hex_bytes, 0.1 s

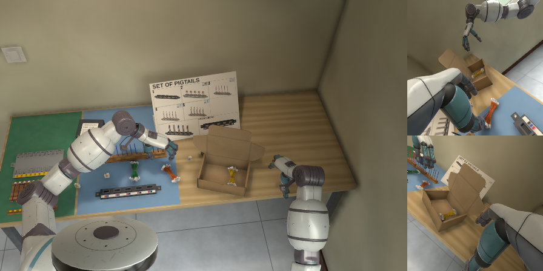R 332 1435 933, -4 100 9, -30 -9 95, 119, tips 21 -14 152, 30 128 154, 6 131 154. L -163 1453 1062, 11 99 4, -99 11 0, 60, tips 21 -17 153, 30 -97 154, 6 -97 155. Base. Camera 2403, 1 78 63, 100 -1 0

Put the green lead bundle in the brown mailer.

8008008008008008000008008008008008008008008008007CB9567EB7BC81A7C3827800800800800800800800800800800800800
